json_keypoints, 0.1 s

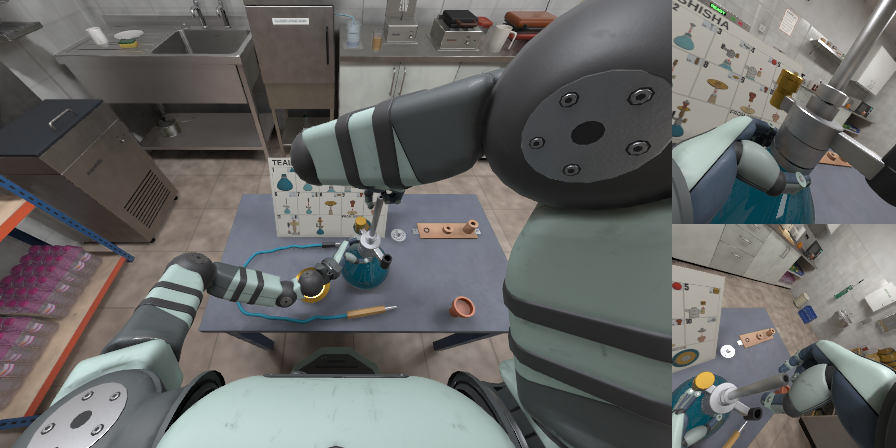R 452 -98 1078, 1 0 -100, 32 -95 1, 20, tips 13 17 104, 12 62 105, 6 37 62, -8 34 55. L 453 -95 847, 9 -97 -22, -100 -9 0, 50, tips 13 -10 104, 17 -70 105, 4 -75 105, -10 -85 102. Base. Head 0 55. Camera 126 2 1460, 57 0 -82, 0 -100 0
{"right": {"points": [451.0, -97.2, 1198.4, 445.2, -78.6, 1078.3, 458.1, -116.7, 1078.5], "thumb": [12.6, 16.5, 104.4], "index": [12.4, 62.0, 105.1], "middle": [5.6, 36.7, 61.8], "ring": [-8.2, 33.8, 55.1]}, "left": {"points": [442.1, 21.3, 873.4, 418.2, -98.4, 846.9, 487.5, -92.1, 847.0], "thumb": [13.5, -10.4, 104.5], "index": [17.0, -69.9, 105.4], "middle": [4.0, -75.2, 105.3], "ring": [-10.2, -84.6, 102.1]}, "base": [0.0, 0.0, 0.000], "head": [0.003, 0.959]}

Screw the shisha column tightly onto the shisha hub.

{"right": {"points": [451.5, -97.0, 1198.3, 442.9, -79.6, 1078.2, 461.3, -115.3, 1078.5], "thumb": [13.0, 16.0, 104.4], "index": [12.3, 61.9, 105.1], "middle": [5.6, 36.3, 61.5], "ring": [-8.2, 34.0, 55.6]}, "left": {"points": [441.8, 20.6, 872.7, 424.9, -98.5, 846.1, 479.8, -93.5, 846.2], "thumb": [11.2, -37.5, 98.5], "index": [17.3, -54.7, 103.5], "middle": [3.2, -66.5, 105.0], "ring": [-11.1, -79.0, 103.1]}, "base": [0.0, 0.1, 0.000]}
